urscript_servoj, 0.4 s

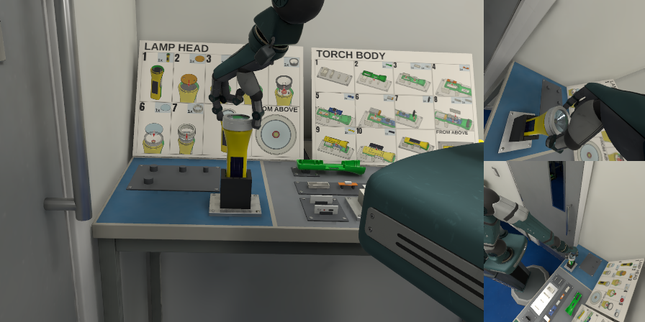R joints -13 17 128 -5 -19, 533 112 175, 10 -18 -98, 88 47 1, 41, tips 15 9 124, 15 85 126, 6 44 74. Torso joints 707. Camera -135 470 372, 82 -45 -34, -47 -88 4
servoj([-0.2257, 0.3034, 2.2402, -0.0826, -0.3295])
rq_move(146)
set_thumb([0.015, 0.009, 0.124])
set_index([0.015, 0.085, 0.126])
set_middle([0.006, 0.044, 0.074])
set_torso([0.707])

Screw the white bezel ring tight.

servoj([-0.2765, 0.3045, 2.4063, -0.4719, -0.9290])
rq_move(145)
